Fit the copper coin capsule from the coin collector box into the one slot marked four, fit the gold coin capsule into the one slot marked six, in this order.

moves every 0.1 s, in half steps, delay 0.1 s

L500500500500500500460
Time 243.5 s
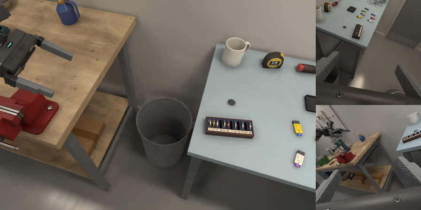C555 R528619210467507594590534528110e534645092 L441600340586550487488496401110e334578304

L516504500500500500460
L541512501501500503460
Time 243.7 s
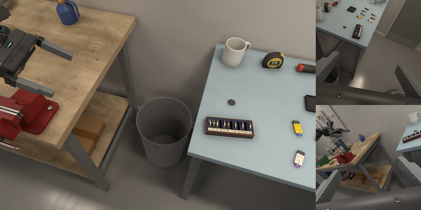C555 R528619210467507594590534528110e534645092 L441600340586550487488496401109e334578304

L572524504501500503460
L599532506502500504460
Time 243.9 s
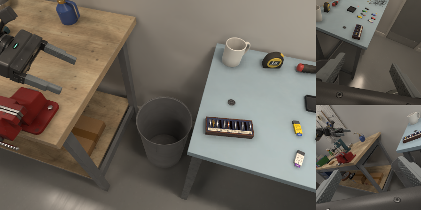C555 R528619210467507594590534528110e534645092 L446601340585551487488496401080e336578306

L611536506502500504469
L615538506501498505500
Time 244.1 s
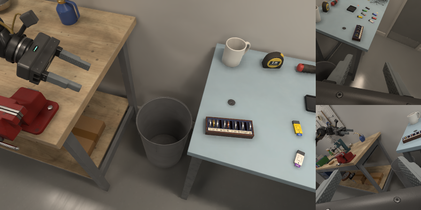C555 R528619210467507594590534528110e534645092 L456605341585552488488496401053e341579312

L614538505501498505500
L615538506502498504500
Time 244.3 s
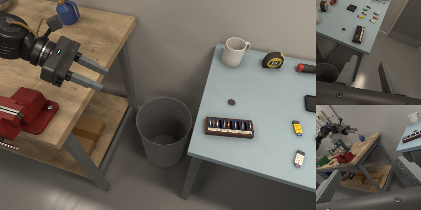C555 R528619210467507594590534528110e534645092 L467608341584553488488496401042e350581319

L614540508502498504500
L614542508502498504500
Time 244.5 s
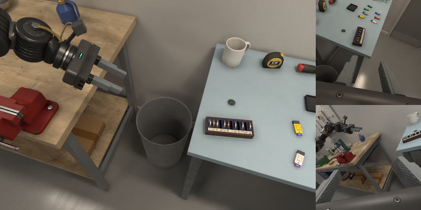C555 R528619210467507594590534528110e534645092 L478612342583554488488497401042e359584326

L613542507502498504500
L611542506502500504500
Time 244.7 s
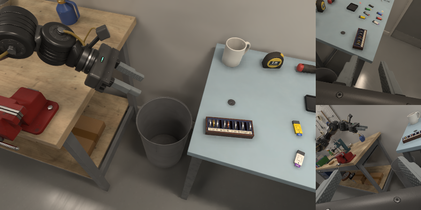C555 R528619210467507594590534528110e534645092 L489616343582556489489497401042e370588331

L614544505503500507500e620532530
L613546507
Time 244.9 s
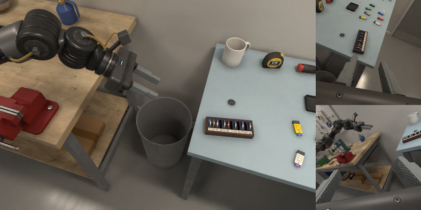C555 R528619210467507594590534528110e534645092 L499620343582557489488497401042e381592335

L613546507504498505500
L611550506502498504500
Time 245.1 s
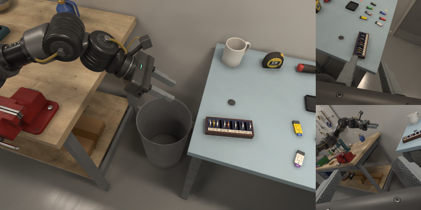C555 R528619210467507594590534528110e534645092 L510625344580558489488498401042e392594338

L610552507502498504500
L607556508501498505500
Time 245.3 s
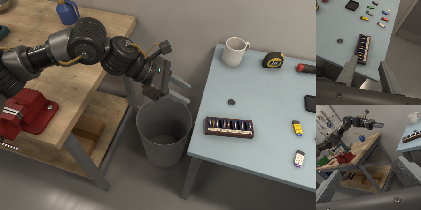C555 R528619210467507594590534528110e534645092 L521630345580560490489498401042e403597339

L605560507503498507500
L604562506
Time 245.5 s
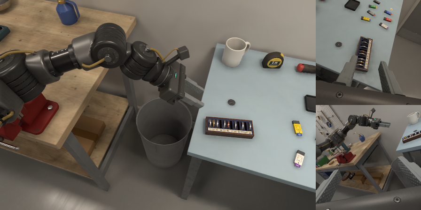C555 R528619210467507594590534528110e534645092 L531635346578561490489498401042e414600338

L596564506502498504500
L586566507502498504500
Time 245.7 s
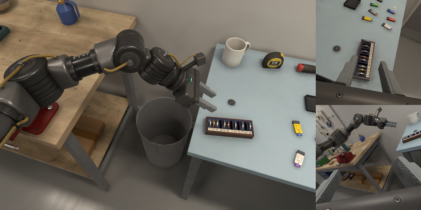C555 R528619210467507594590534528110e534645092 L541641346578562491489499401042e425602336

L569562506502498504500
L551552505503498502500
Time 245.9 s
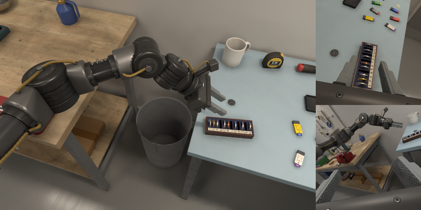C555 R528619210467507594590534528110e534645092 L549648347577564491489499401042e435604334

L528536503
L511516502502498501500
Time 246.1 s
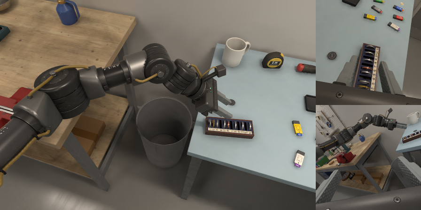C555 R528619210467507594590534528110e534645092 L554652347576564492490500401042e442605331

L501504503
hold
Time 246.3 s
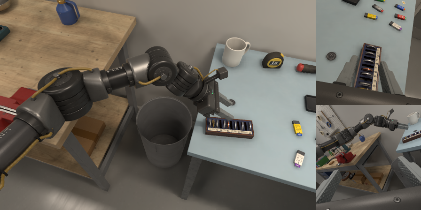C555 R528619210467507594590534528110e534645092 L554654347576565492490500400042e443606330

hold
L509524493500502500500
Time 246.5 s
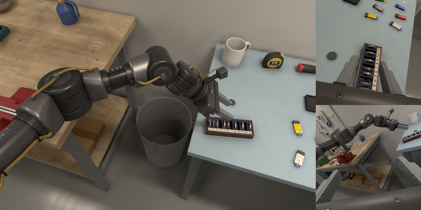C555 R528619210467507594590534529110e534645092 L554654347576565493490500400042e444606330

L514546488
L516558484
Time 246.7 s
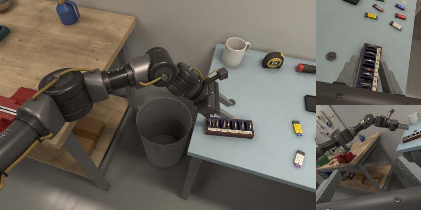C555 R528619210467507594590534529110e534645092 L555656347576565492490500401042e444606330

L515548490
L510540492
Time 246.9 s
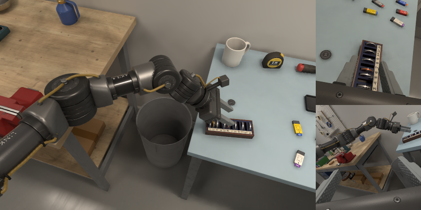C555 R528619210467507594590534528110e534645092 L557662345576565492489500401042e446609328

L502532497
L498526499
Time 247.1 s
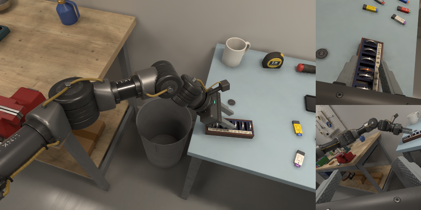C555 R528619210467507594590534528110e534645092 L558665345576565492489500401042e448611327

L500520500
L500514500
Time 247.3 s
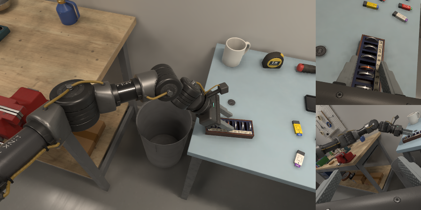C555 R528619210467507594590534529110e534645092 L557668345576565492489500401042e448613326

L500510500
hold
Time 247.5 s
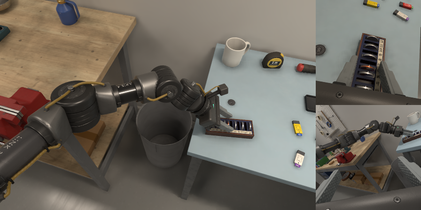C555 R528619210467507594590534529110e534645092 L558669345576565492489500401042e448613326

L500502500500502500500
hold
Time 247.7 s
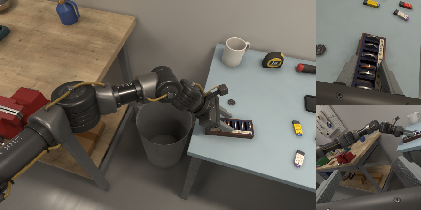C555 R528619210467507594590534529110e534645092 L558669345576565492489500401042e448614326

L500502500500500500496
hold
